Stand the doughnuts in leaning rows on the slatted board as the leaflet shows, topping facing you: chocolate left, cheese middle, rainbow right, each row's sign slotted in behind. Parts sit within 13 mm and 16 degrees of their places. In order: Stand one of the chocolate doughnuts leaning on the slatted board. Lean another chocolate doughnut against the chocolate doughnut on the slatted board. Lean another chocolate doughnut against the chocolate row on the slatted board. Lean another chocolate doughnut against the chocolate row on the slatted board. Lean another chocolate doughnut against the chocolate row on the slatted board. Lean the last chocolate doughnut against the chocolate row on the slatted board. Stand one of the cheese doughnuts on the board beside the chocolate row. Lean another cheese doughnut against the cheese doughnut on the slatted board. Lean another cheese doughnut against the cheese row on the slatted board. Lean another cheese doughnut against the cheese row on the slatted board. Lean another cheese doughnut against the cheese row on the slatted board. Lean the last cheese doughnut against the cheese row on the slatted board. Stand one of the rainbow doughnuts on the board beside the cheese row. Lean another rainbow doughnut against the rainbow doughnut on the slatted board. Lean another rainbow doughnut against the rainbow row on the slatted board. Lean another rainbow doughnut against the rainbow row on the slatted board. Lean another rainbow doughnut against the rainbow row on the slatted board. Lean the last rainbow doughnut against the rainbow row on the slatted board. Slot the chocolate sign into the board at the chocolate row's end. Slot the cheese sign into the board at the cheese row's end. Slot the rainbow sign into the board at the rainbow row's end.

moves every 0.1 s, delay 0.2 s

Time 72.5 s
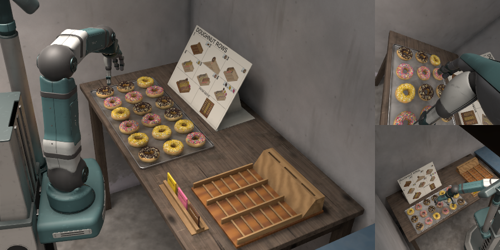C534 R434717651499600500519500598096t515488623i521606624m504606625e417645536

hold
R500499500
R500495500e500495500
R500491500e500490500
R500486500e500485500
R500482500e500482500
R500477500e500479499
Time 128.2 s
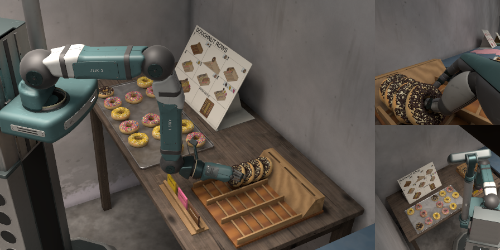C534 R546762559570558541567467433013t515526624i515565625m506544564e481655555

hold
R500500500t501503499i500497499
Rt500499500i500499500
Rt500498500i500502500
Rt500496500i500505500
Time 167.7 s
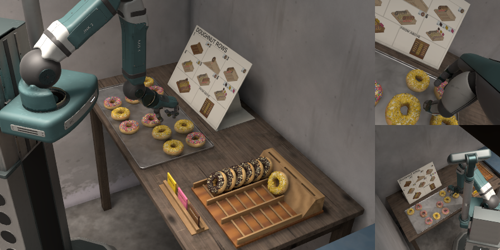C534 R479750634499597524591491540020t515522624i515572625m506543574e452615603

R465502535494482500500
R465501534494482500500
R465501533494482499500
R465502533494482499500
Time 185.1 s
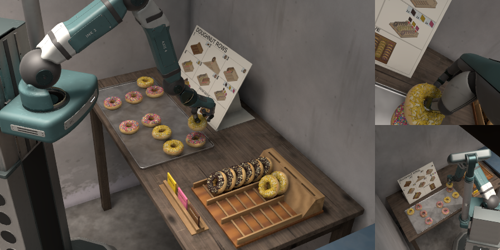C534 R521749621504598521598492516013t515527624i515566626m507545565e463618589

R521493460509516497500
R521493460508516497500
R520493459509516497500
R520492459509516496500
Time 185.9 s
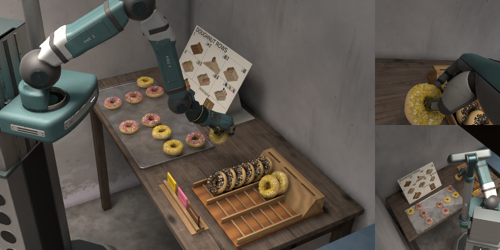C534 R539743589528588539593485467013t515527624i515565626m507545565e468619571

R522491457510515494500
R522492456510515494500m500499502
R522493456510515494500
R522496455510514493500
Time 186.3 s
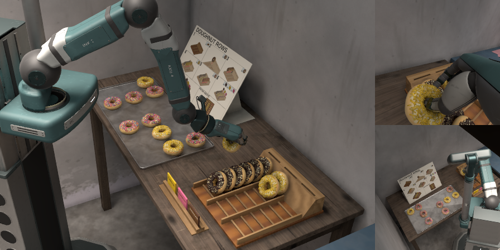C534 R547739575542580543584484448013t515527624i515565626m507544566e470621563

R522501456510514493500
R521511458509513493500
R520521460509511493500
R516530466507510494500
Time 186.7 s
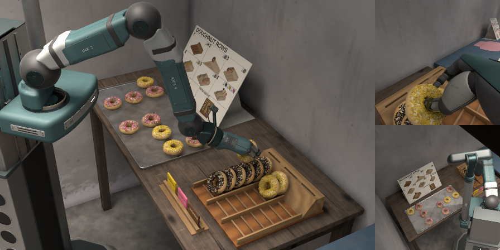C534 R557738558557569544570487430013t515527624i515565626m507543567e474628554

R512534472506507495500t501506499i500494499
R508531480504505496500t502507498i501493498m500501499
R505524486502503497500t502508498m500501498
R502513493501502499500
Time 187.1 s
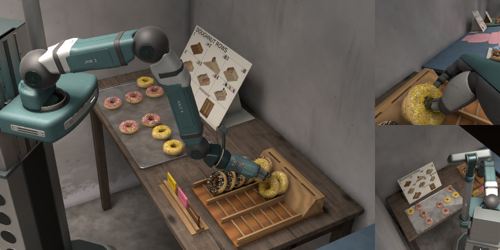C534 R565751544569559543559489420012t515527624i515565626m507544567e478644548

Rt500505499i500495499
Rt500504499i500496499m500500501
hold
R500501499m499500502
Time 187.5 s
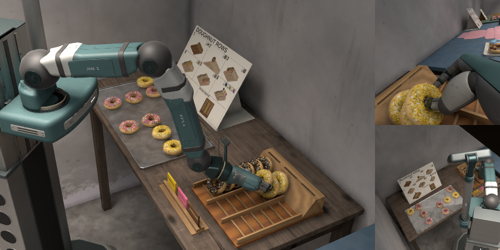C534 R565755543570558542558489419013t515527624i515565626m507544566e479648548

R500507499t501505499
R499512498
R498515498
R498515498
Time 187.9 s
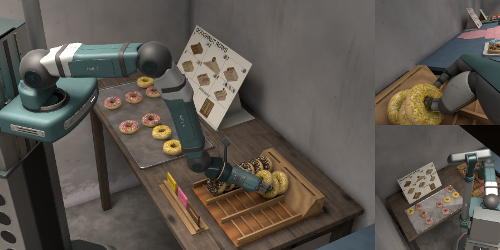C534 R565757542570558542558489419013t515527624i515565625m506544567e480650547

R498514498
R499512499
R499507499
hold
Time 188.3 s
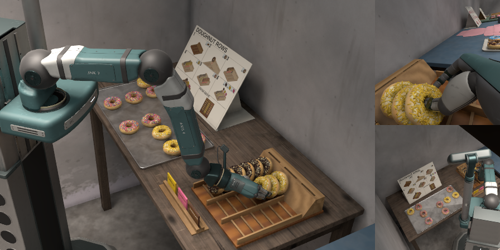C534 R564763542570558542557489419013t515527624i515565625m506544567e480655547

hold
hold
R500500500t500504499i500496499
Rt500501500i500499500
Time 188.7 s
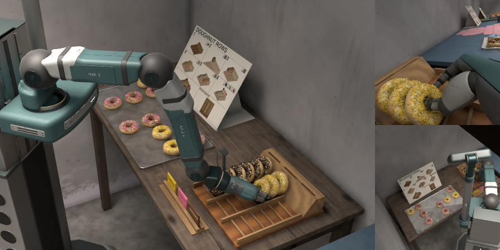C534 R564764541570558542557489419013t515527624i515566625m506544567e480656547

Rt500499500i500501500
Rt500497500i500503500
Rt500495500i500504500
Ri500504500
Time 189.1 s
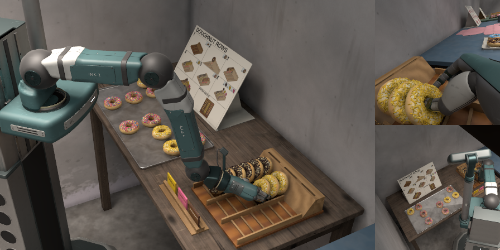C534 R564764541570558542557489419015t515525624i515567626m506544568e480656547

Rt500498500i500503500m500500502
Rm500499504
R499499499
R492494496500501500500m500499504
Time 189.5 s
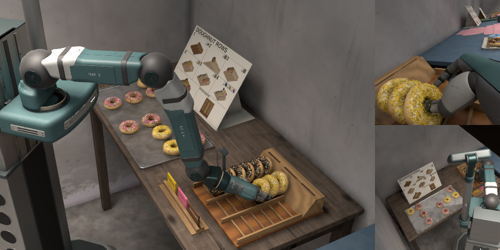C534 R564764541570558542557489419021t515522624i515571626m506544569e480656547

R485487494m500500502
R480475499499500501500m500500502
R478466507497498503500m500501502
R476465521494494505500
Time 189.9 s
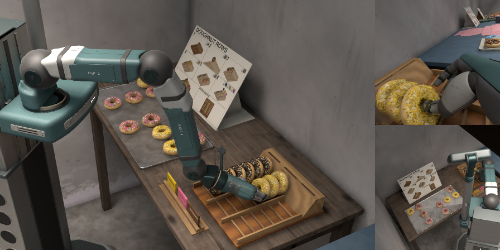C534 R560760540570558541556489418020t515522624i515572626m506543573e479649546

R475470532492491506500
R473480540491488507500
R472490544490486507500
R471498545489485507500
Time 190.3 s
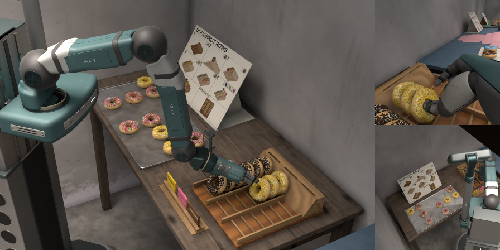C534 R548746551561568541566486426021t515522624i515572626m506544574e475632551

R472502544489485507500
R472503544490485507500
R472503543490485506500
R473502542490484506500
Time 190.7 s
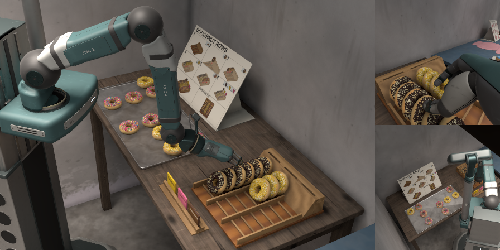C534 R536747568545580540581483444021t515522624i515572626m506544574e472625560

R474502541490484505500
R474502541491484505500
R474503540491484505500
R475503539491484504500
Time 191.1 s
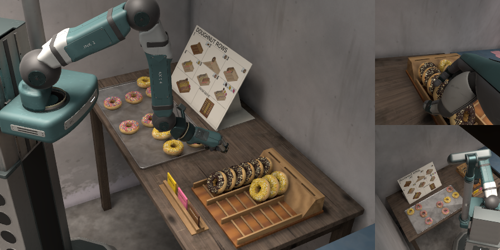C534 R524748584530588537593482466021t515522624i515572626m506544574e470621570

R475503538491484504500
R475502537491484503500
R476502537492483503500
R476503536492483503500
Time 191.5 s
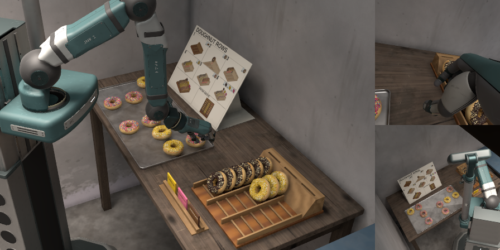C534 R515749596519593531598484488021t515522624i515572626m506544574e466618579

R476503536492483503500
R476502536492483502500
R476502535492483502500
R476502535492483502500
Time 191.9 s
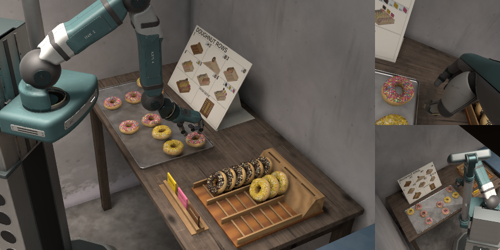C534 R503751612508597521598488517021t515522624i515572626m506544574e462616588

R477503535493483501500
R477503534493483501500
R476503533493483501500
R477502533493483501500
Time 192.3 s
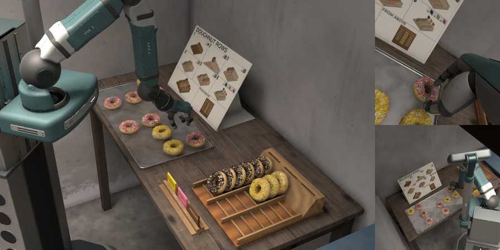C534 R495752623503599513592493538021t515522624i515572626m506544574e457615597

R478502531494484500500
R482501526495487500500
R485501520496490500500
R491500512
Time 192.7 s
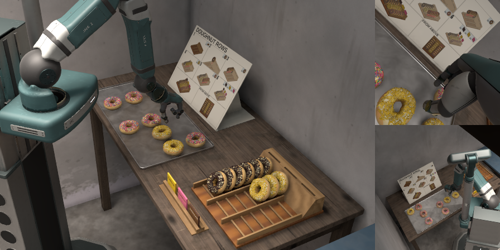C534 R485753636501600502580498561021t515522624i515572626m506544574e451615604

R496500505499498500500
hold
hold
R500500500
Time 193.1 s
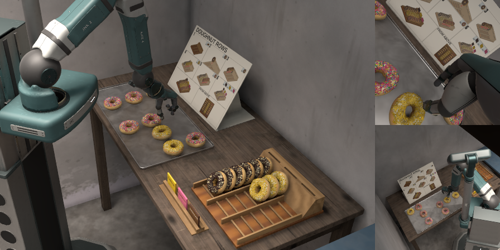C534 R483753639500600500576500565021t515522624i515572626m506544574e450615606

hold
R500506500
R499516500
R499527500
R499533500
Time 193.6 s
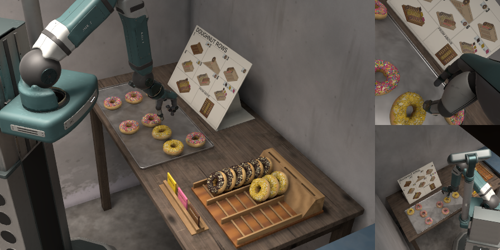C534 R483756639500600500576500565021t515522624i515572626m506544574e451617607

R499532500
R499526500
R499517500
hold
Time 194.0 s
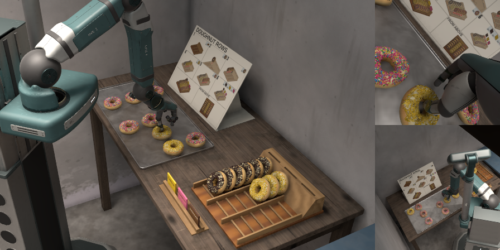C534 R483769640500600500576500565021t515522624i515572626m506544574e456629612

R500502499500500500500
hold
hold
hold
Rt500505500i500494500
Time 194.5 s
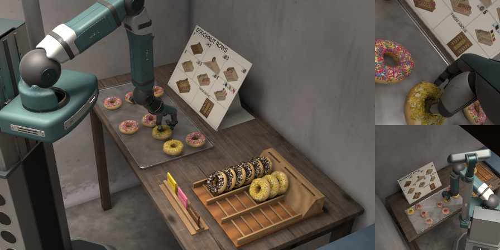C534 R483771639500600500576500565021t515522624i515572626m506544574e456631612

hold
Ri500494500
Rt500499500i500496500
Rt501503499i501495498m500500499
Rt501506499i501494498m500500497
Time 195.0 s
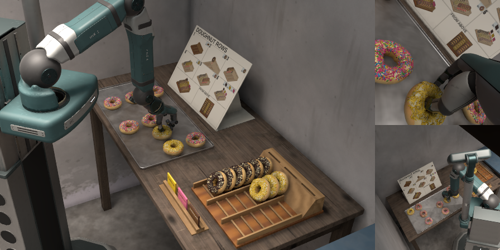C534 R483771639500600500576500565016t515524624i515567626m506544574e456631612

R500498500t501508499i501494499
R500487499501501500500i500495499m500500497
R502475497501502500500i500494499m500500497
R507466490502506500500m500500497
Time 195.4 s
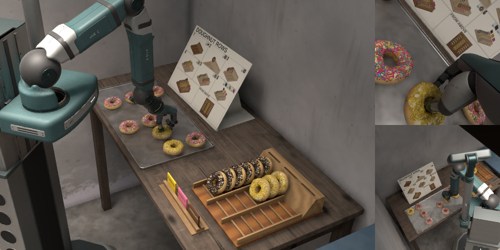C534 R483768639500600501577500564014t515526624i515566626m506544571e456629612

R513464481504510500500m500500497
R519471473506514499500m500500497
R522480468507516499500m500500497
R523488466507517499500
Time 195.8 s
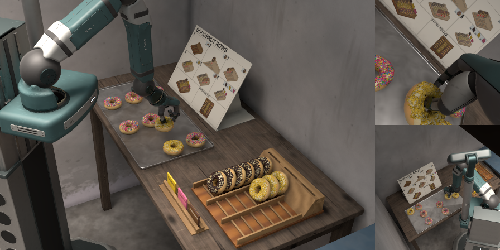C534 R488755633501600506584496554014t515526624i515565626m506544568e454617603

R524490466508517499500
R524492465508517499500
R524493465508517498500
R524493464508517498500t500506498m500501499
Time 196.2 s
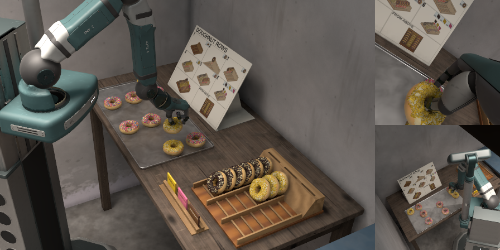C534 R497751620505598517595490531013t515526624i515565625m506544566e459615594

R524493464508517498500
R525493463508517497500
R525493463508517497500
R525493462509517496500
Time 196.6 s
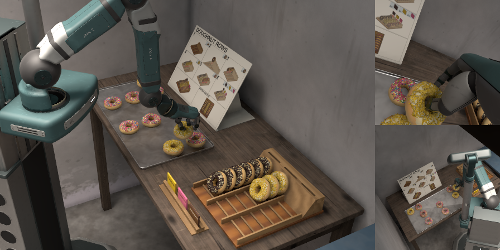C534 R507748606513596526599485505013t515527624i515565625m506545565e463615584

R525493462509517496500
R525493461508516496500
R526492461508516495500
R526492460509516495500
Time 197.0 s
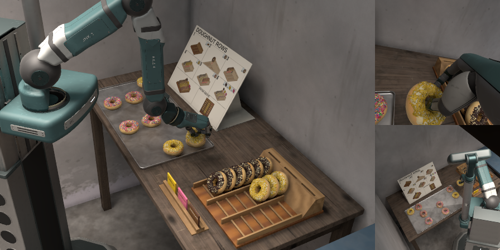C534 R518745592525591534596481480013t515527624i515565625m506545565e466616574

R526493460510516495500
R527492458510516494500
R527492457509515493500
R528492457509515493500
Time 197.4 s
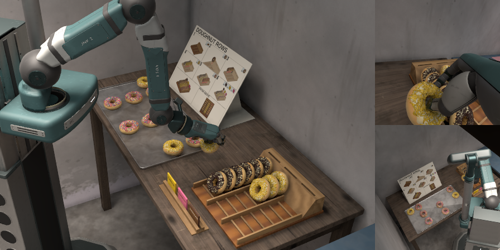C534 R530741576540583539587479456013t515527624i515565625m506545565e469618565

R529493457510515493500
R529495456510514493500t500506499i501493498
R528500455510514492500
R527510457509513492500
